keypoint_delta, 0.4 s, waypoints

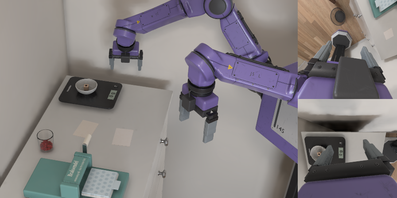R -52 1060 1588, 0 94 34, 100 1 -1, 94. L 157 872 1019, 0 100 0, -55 0 83, 94. Camera 1189, 2 61 79, 100 -3 0

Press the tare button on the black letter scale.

done
